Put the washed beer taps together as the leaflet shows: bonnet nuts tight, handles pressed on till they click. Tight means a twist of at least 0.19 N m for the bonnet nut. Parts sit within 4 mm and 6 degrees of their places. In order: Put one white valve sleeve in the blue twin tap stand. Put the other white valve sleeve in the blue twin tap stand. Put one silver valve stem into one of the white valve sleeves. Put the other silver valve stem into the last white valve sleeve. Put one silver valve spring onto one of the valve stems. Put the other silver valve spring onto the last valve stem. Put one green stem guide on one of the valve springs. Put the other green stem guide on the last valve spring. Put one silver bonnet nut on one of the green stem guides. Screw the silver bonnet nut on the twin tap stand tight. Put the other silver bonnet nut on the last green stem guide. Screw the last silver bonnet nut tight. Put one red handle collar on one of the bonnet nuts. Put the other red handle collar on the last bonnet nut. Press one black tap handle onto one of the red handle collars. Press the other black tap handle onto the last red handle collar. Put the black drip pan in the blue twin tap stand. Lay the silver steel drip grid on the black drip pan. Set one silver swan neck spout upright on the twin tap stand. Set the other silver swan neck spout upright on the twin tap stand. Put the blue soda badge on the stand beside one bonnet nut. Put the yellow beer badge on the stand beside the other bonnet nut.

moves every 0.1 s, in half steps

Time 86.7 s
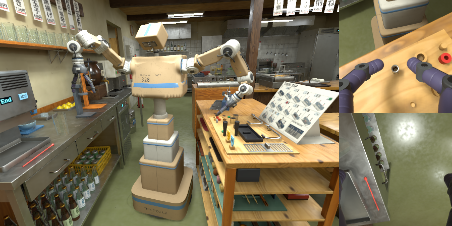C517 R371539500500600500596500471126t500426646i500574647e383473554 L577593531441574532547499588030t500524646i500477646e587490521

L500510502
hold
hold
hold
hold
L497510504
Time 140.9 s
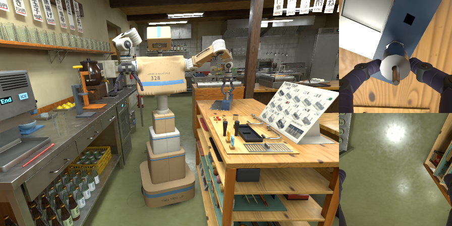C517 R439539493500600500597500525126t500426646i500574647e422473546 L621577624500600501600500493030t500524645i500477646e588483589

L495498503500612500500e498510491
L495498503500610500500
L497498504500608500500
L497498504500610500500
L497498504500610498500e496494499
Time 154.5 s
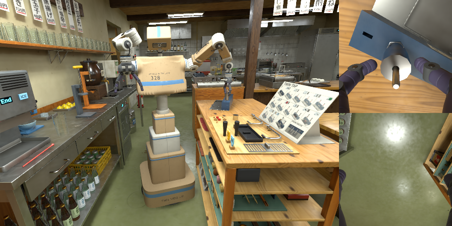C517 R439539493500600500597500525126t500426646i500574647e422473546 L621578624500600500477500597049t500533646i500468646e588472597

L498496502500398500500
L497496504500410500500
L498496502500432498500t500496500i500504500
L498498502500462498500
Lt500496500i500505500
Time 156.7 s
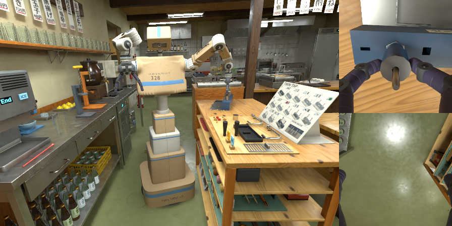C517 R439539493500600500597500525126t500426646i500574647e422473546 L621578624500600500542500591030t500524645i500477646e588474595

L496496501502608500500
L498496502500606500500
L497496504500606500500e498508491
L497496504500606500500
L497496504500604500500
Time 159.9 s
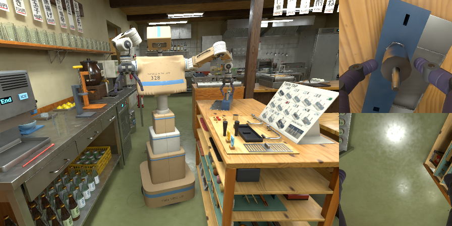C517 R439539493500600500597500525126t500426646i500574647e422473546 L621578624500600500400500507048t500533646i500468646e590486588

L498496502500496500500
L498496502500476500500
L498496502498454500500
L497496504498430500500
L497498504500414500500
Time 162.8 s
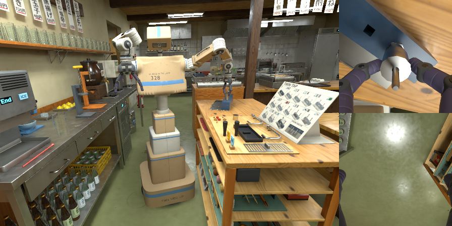C517 R439539493500600500597500525126t500426646i500574647e422473546 L621578625500600500523500403031t500524645i500477646e589481590

L497496504500592500500
L498496502500594500500e499506496
L498496502500592500500
L497496504500594500500
L498496502500594500500
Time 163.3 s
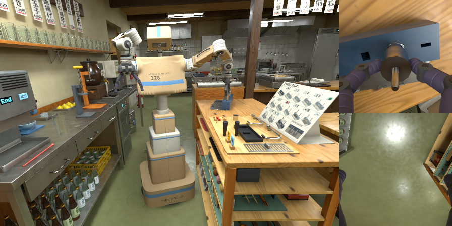C517 R439539493500600500597500525126t500426646i500574647e422473546 L621578624500600500438500421030t500524645i500477646e589484589

L498496502500592500500
L498496502500594500500
L500496502500590500500e498504498
L500496502500576500500
L498496502500560500500
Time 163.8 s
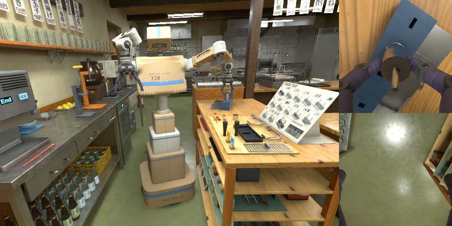C517 R439539493500600500597500525126t500426646i500574647e422473546 L621578624500600499400500491030t500524645i500477646e589486588

L499496506500536500500
L498496510500512500500
hold
hold
Lt500478491i500532485
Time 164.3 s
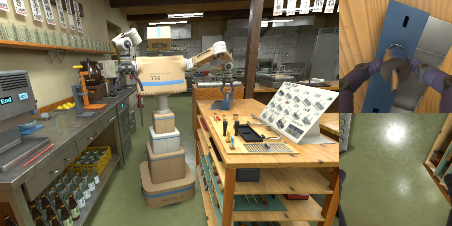C517 R439539492500600500597500525126t500426646i500574647e422473546 L621578624500600499400500507031t500524645i500477646e590486588

Lt500492498i500512497
Lt500501500i500499500
Lt500503500i500497500
Lt500505500i500496500
Lt500507500i500492500
hold
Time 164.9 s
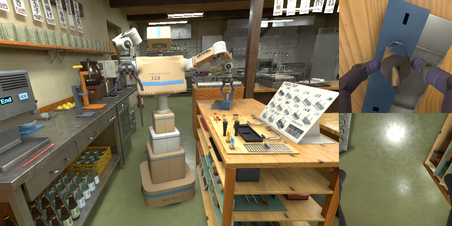C517 R439539493500600500597500525126t500426646i500574647e422473546 L621578625500600500400500507042t500530645i500472646e590486588

Li500496500
L498498502500496500500
L498498502500480500500
L498496502500464498500
L498496502500456498500
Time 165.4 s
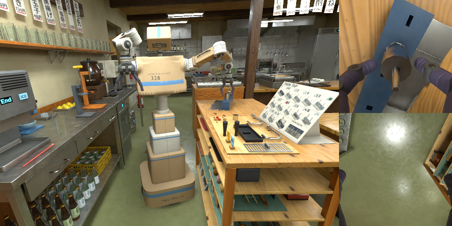C517 R439539493500600500597500525126t500426646i500574647e422473546 L621578625500600500400500493049t500533645i500468646e589486588

L498496502498456500500t500496500i500504500
L498496502498474500500
Lt500496500i500504500
Lt500496500i500504500
Lt500496500i500504500
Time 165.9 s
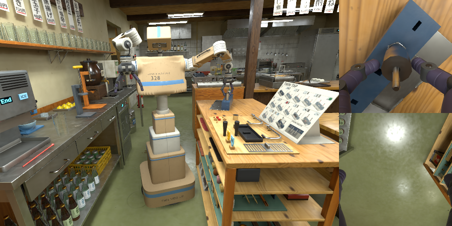C517 R439539493500600500597500525126t500426646i500574647e422473546 L621578625501600499404500473040t500528646i500472646e590486588

Lt500496500i500504500
Lt500501500i500504500
Li500504500
Lt500494499i500508498
Lt500482495i500523491
Lt500472489i500537481
Lt500471487i500540478
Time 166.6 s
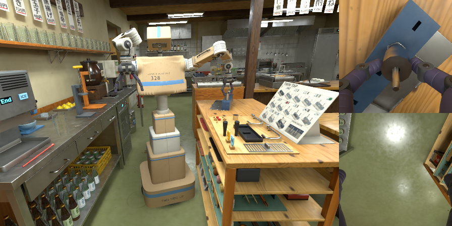C517 R439539493500600500597500525126t500426646i500574647e422473546 L621578624500600499404500473031t500525646i500477646e590486588

L498496502500504500500t500470487i500541478
L498496502500520500500t500471487
L498496502500536500500
L498496502500544500500
L498496502500546500500
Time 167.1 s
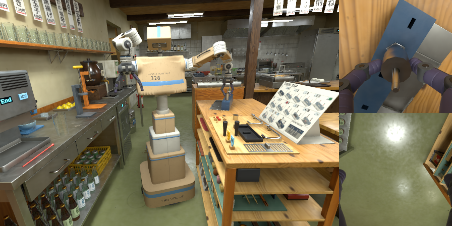C517 R439539493500600500597500525126t500426646i500574647e422473546 L621578624500600499400500494030t500524645i500478646e590487588

L499496506502530500500
L498496510
hold
hold
Lt500478492i500532486
Lt500492498i500512497
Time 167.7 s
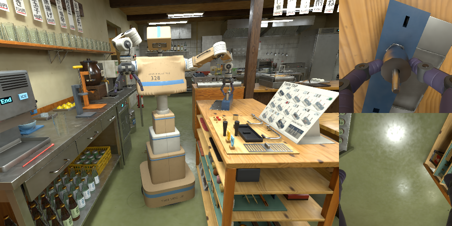C517 R439539492500600500597500525126t500426646i500574647e422473546 L621578624500600500400500507031t500525645i500477646e590487588

Lt500501500i500499500
Lt500503500i500497500
Lt500505500i500496500
Lt500507500i500492500
Lt500505500
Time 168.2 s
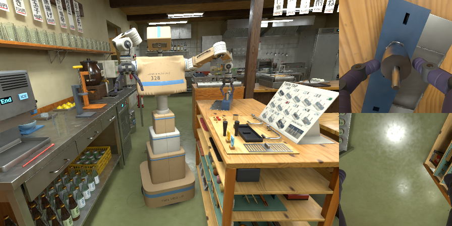C517 R439539493500600500597500525126t500426646i500574647e422473546 L621578625500600500400500507045t500532646i500470646e590487588

hold
L498498500498496500500i500498500
L498498502498480500500
L497496504500464498500e496492501
L498496502500456498500
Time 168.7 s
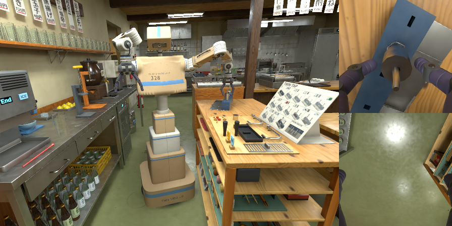C517 R439539493500600500597500525126t500426646i500574647e422473546 L621578625500600500401500489049t500533646i500467646e590486588

L498496502500458500500t500496500i500504500
L496496501500474500500
Lt500496500i500504500
Lt500496500i500504500
L498498502500500500500t500496500i500504500
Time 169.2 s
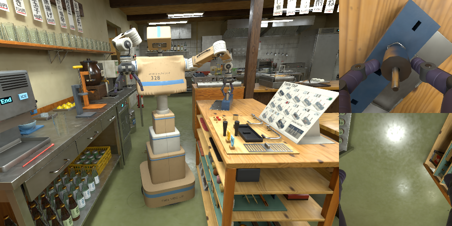C517 R439539493500600500597500525126t500426646i500574647e422473546 L621578624501600500404500473038t500527646i500472646e589485588

Lt500496500i500504500
Lt500501500i500504500
Li500504500
Lt500495499i500507498
Lt500482495i500523492
Lt500472489i500537482
Lt500470487i500540478
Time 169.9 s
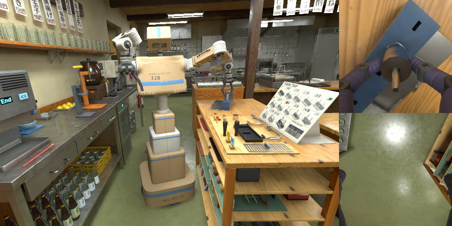C517 R439539493500600500597500525126t500426646i500574647e422473546 L621578624500600500404500473031t500525645i500477646e589486588

L497496504500504500500t500470487i500541478
L497496504500520500500
L498496502500536500500
L498496502500544500500
L498496502500546500500
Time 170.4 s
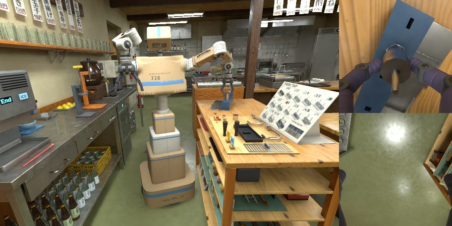C517 R439539492500600500597500525126t500426646i500574647e422473546 L621579624500600499400500499030t500524645i500477646e590486588

L498496508500528500500
L498496510500510500500
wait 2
L499496506t500478491i500533485
Lt500492498i500512497
Lt500501500i500499500
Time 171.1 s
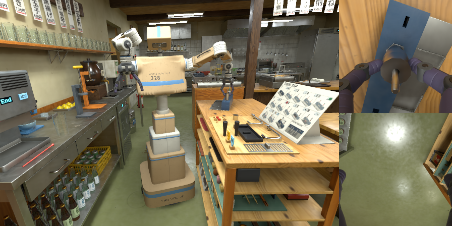C517 R439539492500600500597500525126t500426646i500574647e422473546 L621578624500600499400500507031t500525645i500477646e590487588

Lt500503500i500497500
Lt500504500i500496500
Lt500508500i500492500
Lt500506500
hold
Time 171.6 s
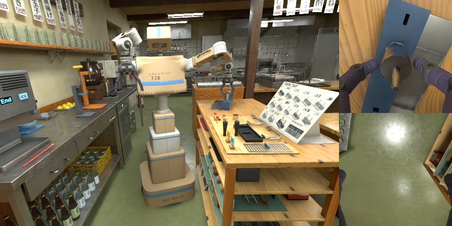C517 R439539493500600500597500525126t500426646i500574647e422473546 L621578625500600499400500507047t500533646i500469646e590487588

L498496502
hold
hold
L498472502
L498446502t500502500i500498500
L494422499e463436511
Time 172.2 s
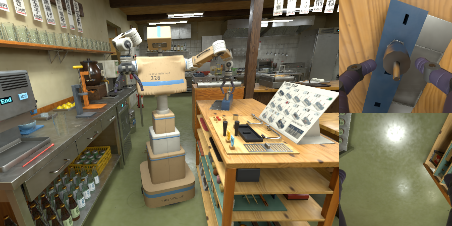C517 R439539493500600500597500525126t500426646i500574647e422473546 L621573624500600499400500507051t500534646i500467646e588483588

L494410489500498500500e450422515
L493438456500490500500e444452495
L489478420502482500500e444490473
L489506402502472500500
L487520404500464500500
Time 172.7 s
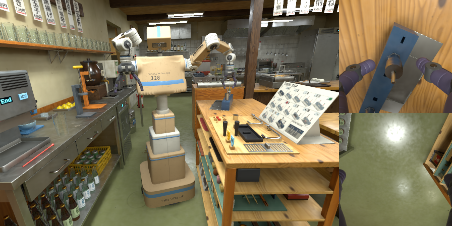C517 R439539493500600500597500525126t500426646i500574647e422473546 L620562609500600501400500494053t500535646i500465646e574473586

L487528404498458500500
L488532406496452499500
L486534405498448500500
L487532404498446498500
L488532406498446498500
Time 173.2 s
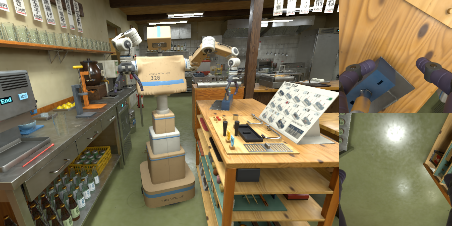C517 R439539493500600500597500525126t500426646i500574647e422473546 L617571582500600501413501451053t500535646i500465646e566480578

L489532404498446500500
L489534404496448499500
L488536406496454497500
L487542410498460500500
L490546416498466500500
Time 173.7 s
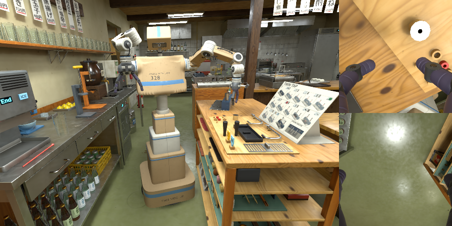C517 R439539492500600500597500525126t500426646i500574647e421473546 L614582556500600502443501418053t500535646i500465646e567487575

L494548436496478499500
L496546456496488499500
L498536481e510544492
L498526498e504536493
L498514502e503520496
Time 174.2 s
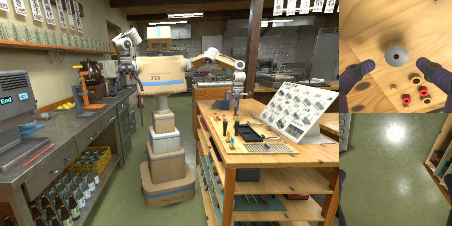C517 R439539492500600500597500525126t500426646i500574647e421473546 L613593545500600501453501412053t500535646i500465646e571498573

Le502510498
hold
hold
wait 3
L499496504
hold
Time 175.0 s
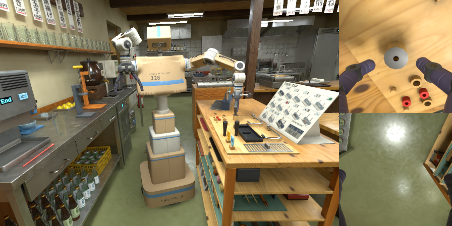C517 R439539492500600500597500525126t500426646i500574647e421472546 L613594545500600500453500412053t500535646i500465646e571499573

hold
hold
L495512503
L493526505
L493528503
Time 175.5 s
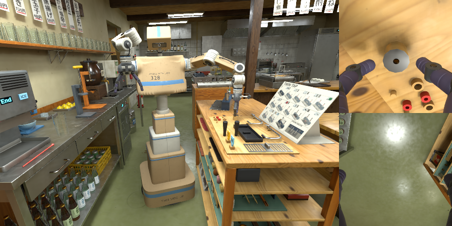C517 R439539492500600500597500525126t500426646i500574647e421472546 L613598545500600500453500412053t500535646i500465646e571501573

L495524503
L497518504
L499512504
hold
hold
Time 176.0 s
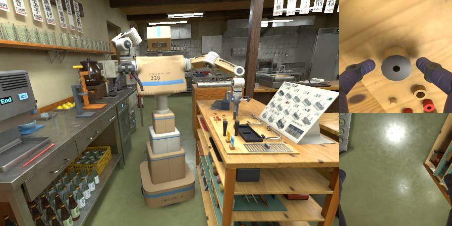C517 R439539492500600500597500525126t500426646i500574647e421472546 L613602545500600500453500412053t500535646i500465646e572504572

L498496502
Lt500496500i500505500
hold
Lt500496500
Lt500496500i500505500
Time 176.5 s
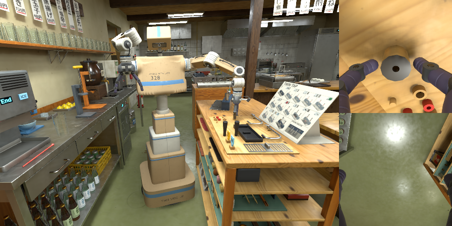C517 R439539492500600500597500525126t500426646i500574647e421472546 L613602545500600500453500412045t500531646i500470646e572504572

Lt500496500
Lt500496500i500504500
Lt500496500i500504500
Lt500496500i500504500
Lt500501500i500504500
Lt500496499i500506499
Lt500485496i500521493
Lt500475491i500533485
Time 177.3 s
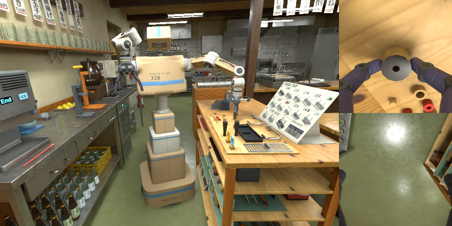C517 R439539492500600500597500525126t500426646i500574647e421472546 L613602545500600500453500412032t500525646i500477646e572504572

Lt500473489i500536482
Lt500473488i500538481
hold
hold
L497472504t500474489
L499446506500498500500
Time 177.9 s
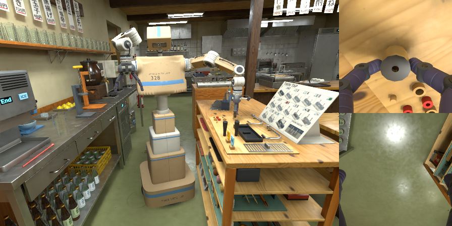C517 R439539492500600500597500525126t500426646i500574647e421472546 L613598545500600500453500412031t500524645i500477646e571503572

L500422518500492500500
L504410533500486500500
L509416555500476500500
L516428573500466500500
L520440585500456500500e504446523
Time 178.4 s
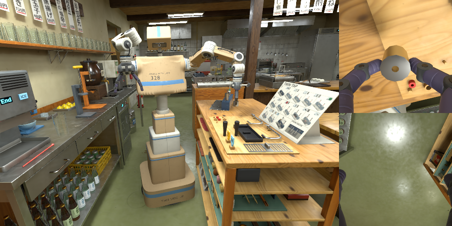C517 R439539493500600500597500525126t500426646i500574647e421472546 L616578558501600499474499404031t500524645i500477646e567487575

L520454592502450500500e511454525
L524462596502444500500
L525468599502438500500
L523472598502434500500
L525472601502430500500
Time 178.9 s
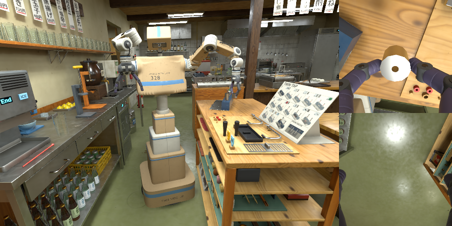C517 R439539493500600500597500525126t500426646i500574647e422473546 L623569585501600500531499405031t500524645i500477646e571476582

L525472599502430500500
L524472596500428500500
L524472596500426500500e534470545
L523472598502426500500
L521470598502426500500
